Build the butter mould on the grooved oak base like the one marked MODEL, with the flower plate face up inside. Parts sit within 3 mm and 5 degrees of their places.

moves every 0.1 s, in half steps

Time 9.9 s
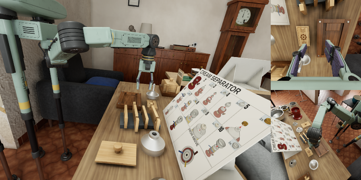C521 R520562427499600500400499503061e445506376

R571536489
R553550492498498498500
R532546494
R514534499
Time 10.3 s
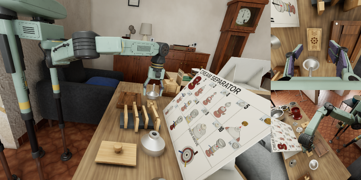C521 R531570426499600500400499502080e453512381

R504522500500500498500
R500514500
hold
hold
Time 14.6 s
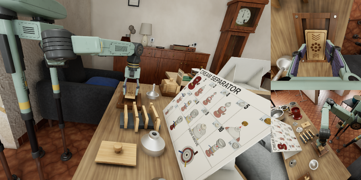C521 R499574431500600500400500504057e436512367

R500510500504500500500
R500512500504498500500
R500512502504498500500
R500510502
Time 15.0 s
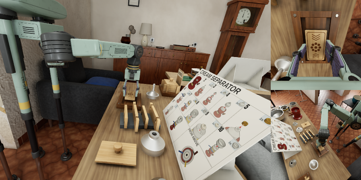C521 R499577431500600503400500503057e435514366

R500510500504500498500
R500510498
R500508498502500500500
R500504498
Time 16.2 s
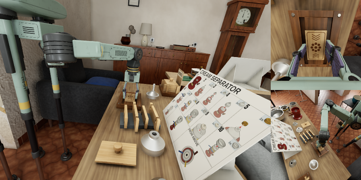C521 R499580431500600500400500503057e436515366

R500502500500500500517
hold
R500500502
hold
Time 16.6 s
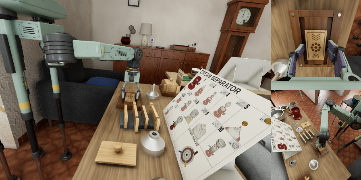C521 R499580431500600500400500503074e436515366

hold
hold
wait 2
R500484500
R500464498
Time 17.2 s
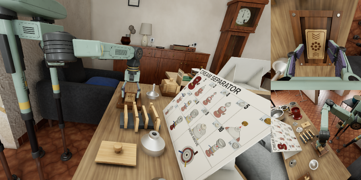C521 R499579431500600500400500503074e436514366

R502440496
R505426492500500500496
R511436481492500501500
R522454465484498501488e507470517
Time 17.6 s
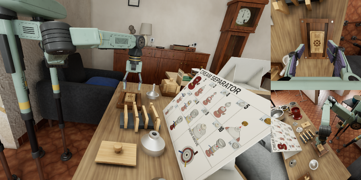C521 R501564428500600496400500503069e435507368

R534472448476496500500e513474519
R541488435468494500486e516474523
R545496425464494498500
R549498421464494498487
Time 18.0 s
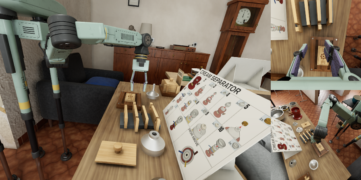C521 R510561413501596473400501498052e438502373

R550496419464494498500
R549498423464494498487
R547498423464496498500
R547498421464496498489
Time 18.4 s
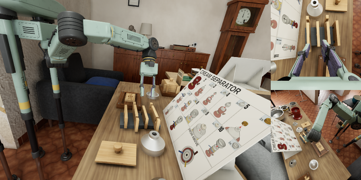C521 R519560398503588452400501495037e442498378

R543500431468494498500
R538502440470494498496
R525508464480496499500
R513516481490498499500
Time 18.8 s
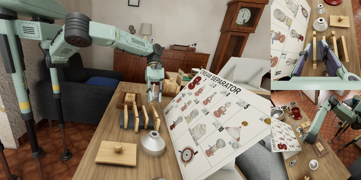C521 R528561385505576435400500492029e446498382

R505516490
R500512496
R500506500
hold
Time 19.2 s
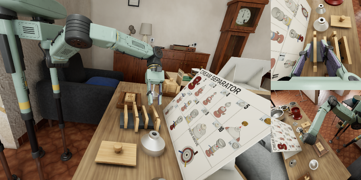C521 R528563385505576435400500492029e447500381

hold
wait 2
R502514496
R505528492500498500500
R505542492
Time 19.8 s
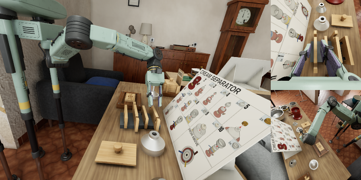C521 R528566384506576435400500491029e448501381

R502546496
R500538498
R500528500500498500471
R500516500
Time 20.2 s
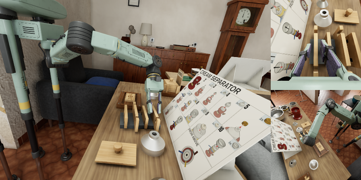C521 R529574383506576435400500491029e449505380

R500508500
hold
hold
hold
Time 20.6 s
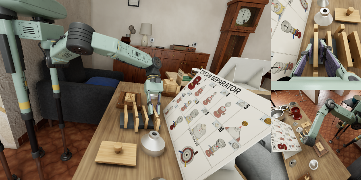C521 R529576383506576435401500490018e449506380

hold
hold
hold
R500482500
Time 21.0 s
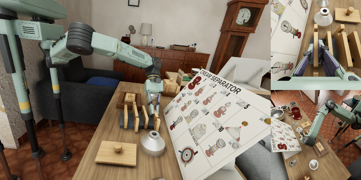C521 R529576383506576435401500490011e449506380

R500462500
R500434500
R498416502
R493412518500502500500e489466511
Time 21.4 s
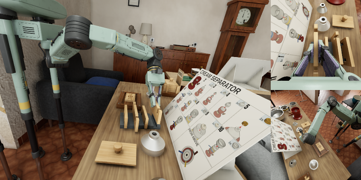C521 R529563383507576435401500490011e446499381

R486424535e498488506
R476454559498506500500e507498509
R467480580498508500500
R462496594498508502500
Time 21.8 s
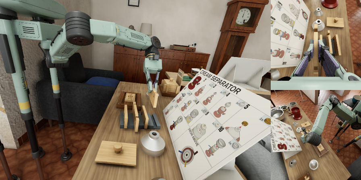C521 R523551395505575434400501493011e447497383

R459502599500508502500
R457506599500508500500e525488540
R459508595500508500500e525486542
R460512591502510502500
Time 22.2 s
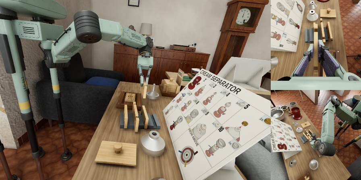C521 R515552417502575434400501498011e453494392

R462522586502510502500
R474544564
R485558539500502500500
R493554518
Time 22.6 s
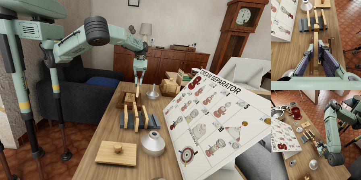C521 R509560431498575434400500503011e459498398

R498540506
R498524502
R500514500
hold
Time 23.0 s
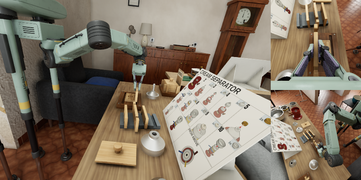C521 R508567432498575434400500503011e461501398

hold
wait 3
R500502500
R500508500502500500500
R500510500504500500500
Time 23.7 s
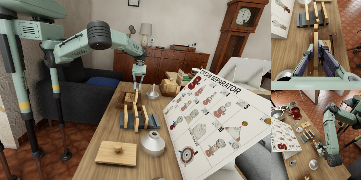C521 R508568432498576435400500503011e461501398

R500510500506500500500
R498510500
R498510498502502500500
R500508498
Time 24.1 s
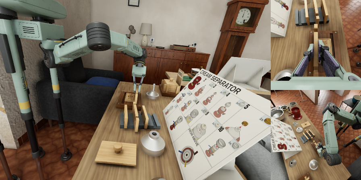C521 R508570431498578437400500504011e461503397

R500506496
R500506498
R500508500498500500500
R500508502496500500500
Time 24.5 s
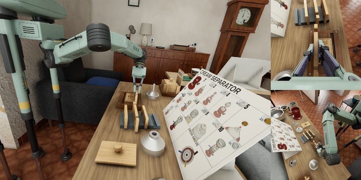C521 R508571431498577437400500504011e461503397

R500508504496500500500
R500508504496500500500
hold
hold
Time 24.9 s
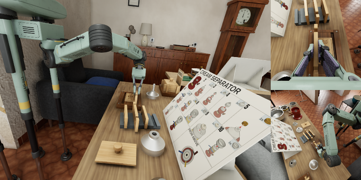C521 R508573432498575434400500504011e462504398

hold
R500500500500500500515
hold
hold
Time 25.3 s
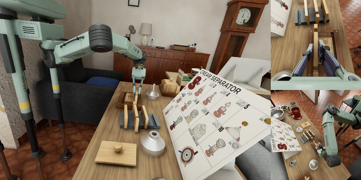C521 R508573432498575434400500504019e462504398

hold
hold
hold
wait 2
R500480500
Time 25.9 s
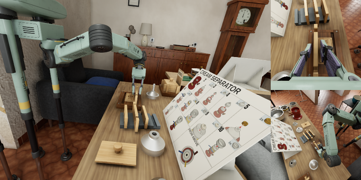C521 R508572432498575434400500504027e462504398

R500460498
R500442494
R499436482
R499454454500496500500
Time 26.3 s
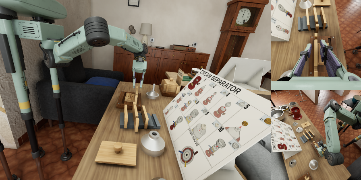C521 R508560429498575434400500503027e459498397

R497480424500494500500
R497498404502492502500e446496436
R497500396502492502500e440500432
R497502390500492500500
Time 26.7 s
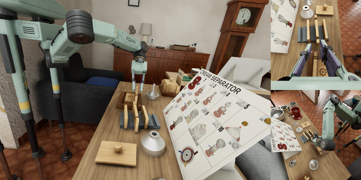C521 R507559410501576435400499498027e447496384

R497502392500492498503
R497502396500492500500
R496502406500492500500
R497510432500494500500
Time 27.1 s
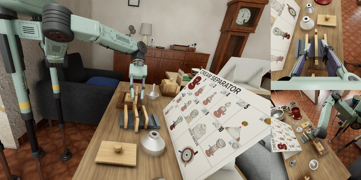C521 R507560385505577436400500491030e433495373

R499518462e482524475
R501518484e497534480
R500514496e503530486
Re502514494
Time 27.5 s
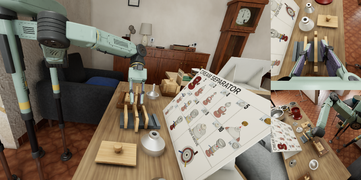C521 R507563382506577436400500491029e431501369

hold
hold
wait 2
R500514496500498500500
R501528492
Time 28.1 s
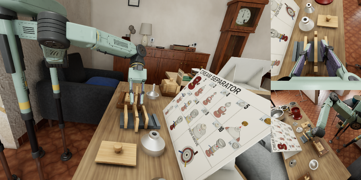C521 R507564382506576436400500490030e431502368

R501542492
R500546496
R500540500
R500528500500500500470
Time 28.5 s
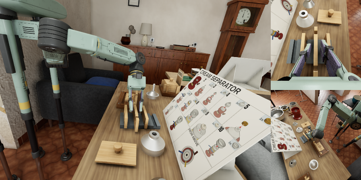C521 R507573381506576436401500490029e433506367

R500516500
R500508500
hold
hold
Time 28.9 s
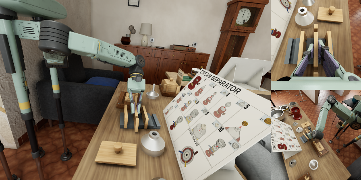C521 R507576381506576436401500490012e433507367

hold
R500482500
R500460500
R500432500
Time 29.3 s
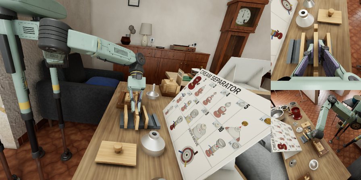C521 R507571381506577436401500490011e432505367

R500416504
R495414518500502500500
R488424535
R480454563498504500500
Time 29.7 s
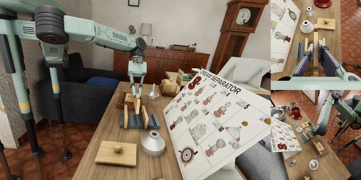C521 R505554385506577436400500490011e430496370

R472480586498508500500
R469496598500510500500
R467504598500508502500
R467506602500508502500
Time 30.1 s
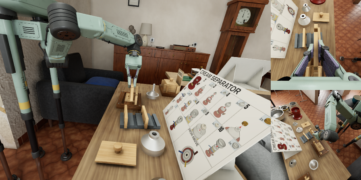C521 R499551405503576435400500496011e438493378

R467506602500508500500
R469512598502508500500
R472522588502508502500
R477542567500506502500
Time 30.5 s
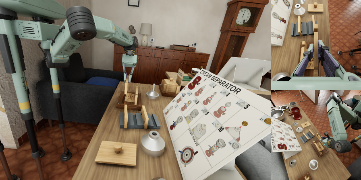C521 R493553424500576435400500501011e449493388

R485558543500504500500
R493554520
R500540506
R500526502
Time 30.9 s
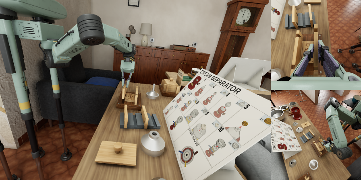C521 R490564432498576435400500503011e455497392

R500514500
hold
hold
R500500500
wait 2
R500502500502500500500
